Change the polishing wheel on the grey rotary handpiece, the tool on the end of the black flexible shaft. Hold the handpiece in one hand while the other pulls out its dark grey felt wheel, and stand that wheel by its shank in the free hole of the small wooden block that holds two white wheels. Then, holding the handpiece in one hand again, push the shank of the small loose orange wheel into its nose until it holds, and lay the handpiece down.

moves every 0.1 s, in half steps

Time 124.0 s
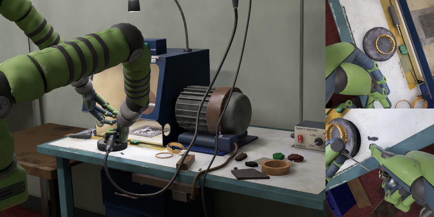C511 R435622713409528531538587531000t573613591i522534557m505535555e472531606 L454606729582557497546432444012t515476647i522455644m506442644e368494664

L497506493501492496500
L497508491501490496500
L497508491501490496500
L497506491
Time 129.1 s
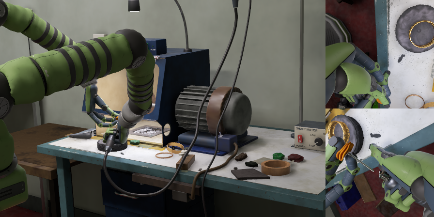C511 R434620713407519530529589535000t573613591i522534557m505535555e475536604 L453608729581556483558419508003t515471647i523459643m506447643e364508679

R497482498514494536500
R497482498513496538500
R498482496514496539500
R498482496514496539500
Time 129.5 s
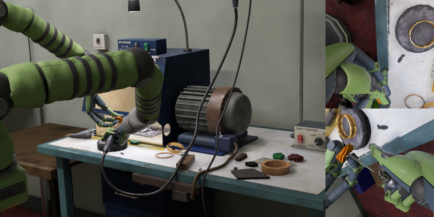C511 R433617713404498528510590542000t573612591i522534557m505535555e479548601 L453608729581556483558419508003t515471647i523459643m506447643e364508679

R498482496515494537500
R499482497514496536500
R499486497509496526500
hold
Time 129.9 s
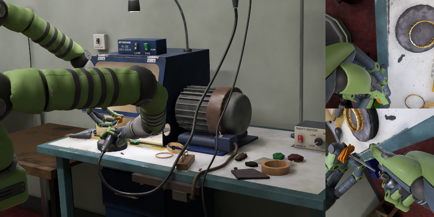C511 R433613713406477525492587548000t573612591i522534557m505535555e480560600 L453608729581556483558419508003t515471647i523459643m506447643e364508679

hold
R497496498501500503500
hold
hold
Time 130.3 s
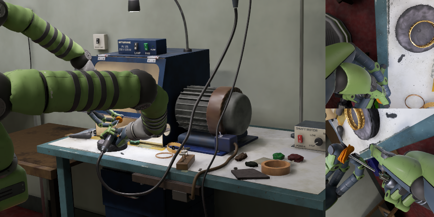C511 R434613712406475524489586549000t573612591i522534557m505535555e480561600 L453608729581556483558419508003t515471647i523459643m506447643e364508679

R498498499
hold
L501498498502500501500
L502496497503502499500
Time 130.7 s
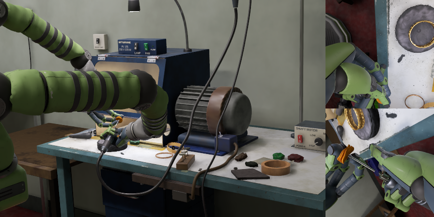C511 R434613712406474524489586549000t573612591i522534557m505535555e480561600 L453608729581556483558419508003t515471647i523459643m506447643e364508679

L503496495504502501500
L503494495506502499500
hold
L501496496506500499500
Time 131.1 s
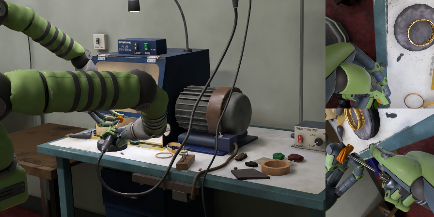C511 R434613712406474524489586549000t573612591i522534557m505535555e480561600 L454608728581557483558419505003t515471647i523459643m506447643e365507678

L499498494506500499500
L497498493
L497500493
L497500493
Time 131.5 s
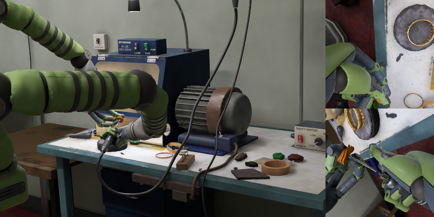C511 R434613712406474524489586549000t573612591i522534557m505535555e480561600 L454608728581557485558418503003t515471647i523459643m506447643e365506677

hold
hold
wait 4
L498500496
hold
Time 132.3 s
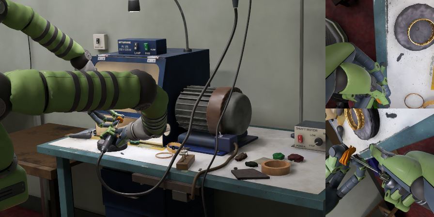C511 R434613712406474524489586549000t573612591i522534557m505535555e480561600 L454608727581557485558419503003t515471647i523459643m506447643e365506677

hold
L498498496
hold
L498500496
L498500496
hold
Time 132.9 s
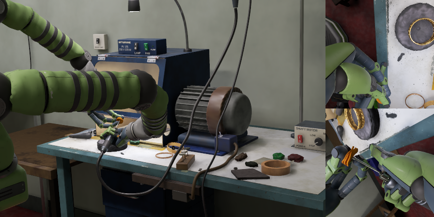C511 R434613712406474524489586549000t573612591i522534557m505535555e480561600 L454608727581557485558419503003t515471647i523459643m506447643e365505677

hold
hold
L497498498
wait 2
L497498498
L498498496
hold
L498498496
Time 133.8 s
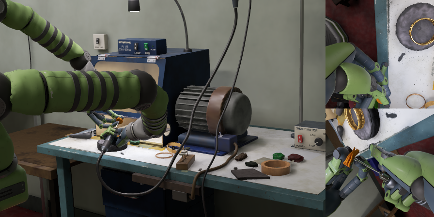C511 R434613712406474524489586549000t573612591i522534557m505535555e480561600 L454609726581557485558419503003t515471647i523459643m506447643e365505677

L498500496
hold
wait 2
L498498496
L496500495t500497500
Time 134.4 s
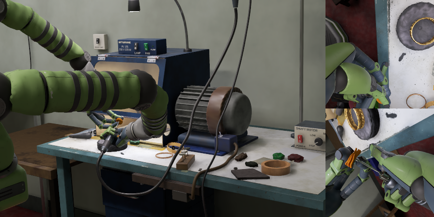C511 R434613712406474524489586549000t573612591i522534557m505535555e480561600 L454609726581557485558419503003t515471647i523459643m506447643e365505677

hold
L496500495
L497500493
L496500492
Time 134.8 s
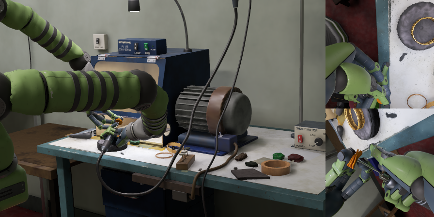C511 R434613712406474524489586549000t573612591i522534557m505535555e480561600 L453609725581557485558418503003t515471647i523459643m506447643e364505677

L496500492
L496502492t500496500i499502500m500501500
L496502492t500494500i499503499
L497502491t500493500m500502500
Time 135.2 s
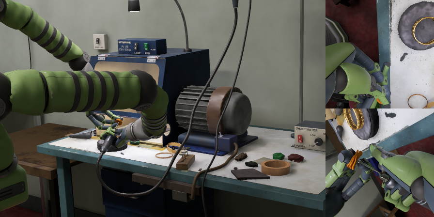C511 R433613712406474524489586549000t573612591i522534557m505535555e480561600 L453609725581557485558418503002t515471647i523459643m506448643e364504677

L497502491i499504498m500502499
L497502491t500491499
Li498504498
L496502492500502500500t500490499i498504498
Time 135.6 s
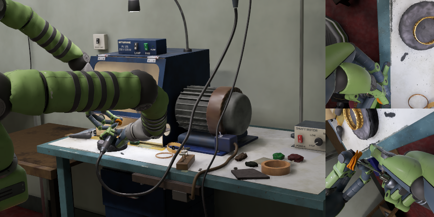C511 R433613712407474525489587549000t573612591i522534557m505535555e480561599 L453610724581557485558418503001t515470646i523459643m506448643e364504676

Lt500490500i498505498m500502500
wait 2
L498502492t500488499i498506497m500503499
L500504493t500487499
L500506490i498506497
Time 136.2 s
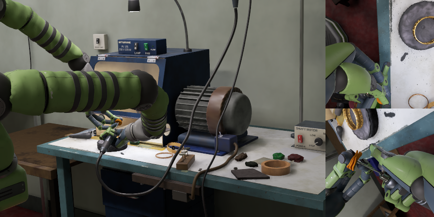C511 R433613712407474525489587549000t573612591i522534557m505535555e480561599 L453610724581557485558418503001t515470646i523460643m506449643e364504676

Lt501486499
L496506488t500487499
L496506488i498506497
L497508486
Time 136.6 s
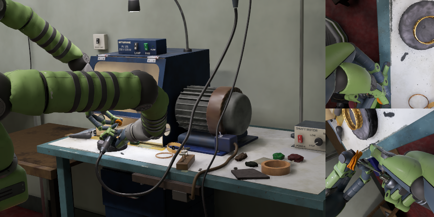C511 R433613712407474525489587549000t573612591i522534557m505535555e480562599 L453610724581557485557418503001t515470646i523460643m506449643e364504676

L497508486
L497508483
L497508483
L496508485
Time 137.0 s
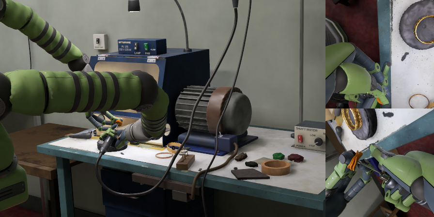C511 R433614712407473526489587549000t573612591i522534557m505535555e480562599 L453610724581556485557418503001t516470646i523460643m506449643e364504676

hold
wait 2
L497508486496502502500
hold
L497510486493502503500
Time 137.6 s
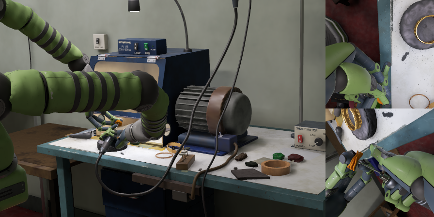C511 R433614712407473526489587548000t573612591i522534557m505535555e481562599 L453611724581557485558418503001t516471646i523460643m506450643e364504676

hold
L496510488493502503500
hold
L497510486495502504500
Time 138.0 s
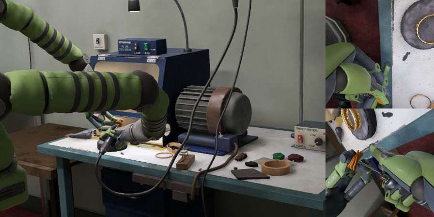C511 R433614712407473526489587548000t573612591i522534557m505535555e481562598 L453611724581557483558419504001t516471646i523460643m506450643e364505677

hold
hold
L497508486
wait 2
L496510485t499485499i497507497
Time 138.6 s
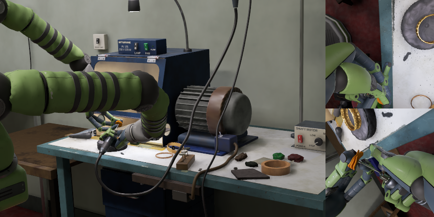C511 R433614712407473526489587548000t573612591i522534557m505535555e481562598 L453611724580557483559419505001t516471646i523460643m506450643e365506677

L497512483t499484499m500503499
L497512483496502502500
L497512483t500484499i497507496m500503499
L496512481
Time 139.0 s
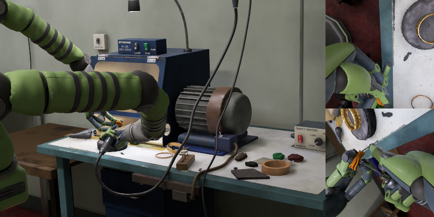C511 R433614712407473526489587548000t573612591i522534557m505535555e481562598 L453611723580557482559419506000t515470646i523461643m506451643e365506677

L496514481496502502500
L496514478
L496514478495502504500
L496514478
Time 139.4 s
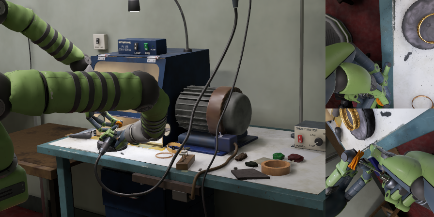C511 R433614711408473527488587548000t573612591i522534557m505535555e481562598 L453612723580557482559420506000t515470646i522461643m506451643e365506677

L496514478495504504500
L496514478
L496514478
L496514478496502502500
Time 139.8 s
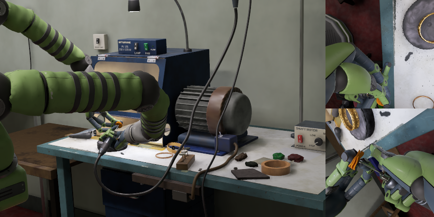C511 R433614711408472528488587548000t573612591i522534557m505535555e481562598 L453612723579558481560420506000t515471646i522461643m506451643e365507677

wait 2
L496508485497500501500
L495502489500500500500
L496496495501498498500
L496494499502496497500
